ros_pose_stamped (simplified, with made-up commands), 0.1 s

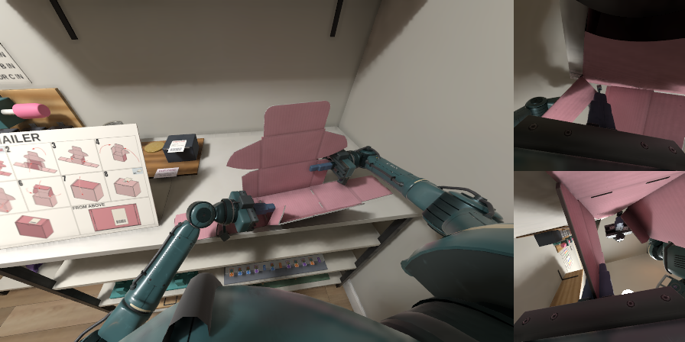R 484 -319 924, 2 100 0, -100 2 -1, 3. L 409 -148 858, 11 -93 -35, 99 11 1, 0. Base. Head -15 41. Camera 110 -23 1291, 72 -20 -66, -27 -96 0
right_pose: {position: {x: 0.4838, y: -0.3188, z: 0.9240}, orientation: {x: -0.497, y: 0.500, z: 0.492, w: 0.510}}
right_gripper: {position: 0.0026}
left_pose: {position: {x: 0.4086, y: -0.1481, z: 0.8578}, orientation: {x: 0.552, y: 0.610, z: -0.375, w: 0.427}}
left_gripper: {position: 0.0000}
base: {forward: 0.0000, left: 0.0000, turn_left: 0.000}
head: {pan: -0.269, tilt: 0.721}

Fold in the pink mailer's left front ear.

right_pose: {position: {x: 0.4833, y: -0.3178, z: 0.9191}, orientation: {x: -0.493, y: 0.506, z: 0.496, w: 0.505}}
right_gripper: {position: 0.0002}
left_pose: {position: {x: 0.4226, y: -0.1008, z: 0.8572}, orientation: {x: 0.528, y: 0.625, z: -0.373, w: 0.438}}
base: {forward: -0.0001, left: 0.0001, turn_left: 0.000}
head: {pan: -0.268, tilt: 0.721}
